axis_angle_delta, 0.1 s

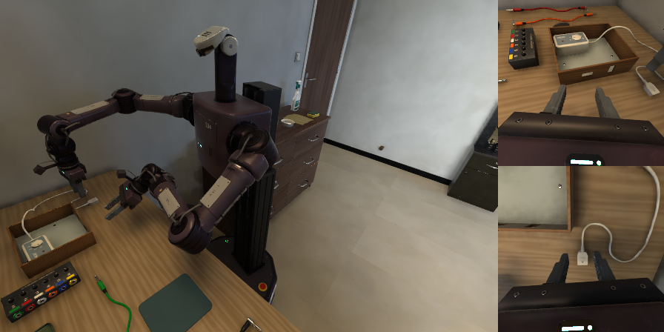R 563 -304 839, 0 0 -100, 34 -94 0, 42. L 484 -109 846, 82 -9 -57, -12 -99 0, 50. Base. Camera 478 698 1462, -53 -68 -51, -81 59 6

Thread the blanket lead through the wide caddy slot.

right position: -0.2 -0.2 -1.4; rotation: 0.03 0.03 -1.00 1.7
left position: 0.0 0.0 0.0
base: 0.0 0.0 0.0
